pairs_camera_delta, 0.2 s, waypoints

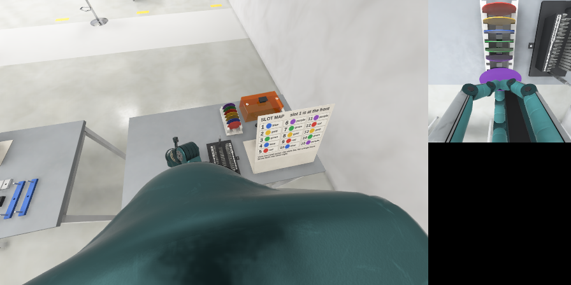R -160 120 725, 0 46 89, 95 28 -15, 0, tips 0 -7 151, 7 4 151, -8 5 153. Base. Camera 1720, 0 -46 -89

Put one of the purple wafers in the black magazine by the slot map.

position x=+40 y=-36 z=+18 rotation rx=+0.0 ry=-0.3 rz=+0.1 grip=+1 thumb thumb_x=+0 thumb_y=+11 thumb_z=-6 index index_x=-13 index_y=-8 index_z=-8 middle middle_x=+16 middle_y=-9 middle_z=-10
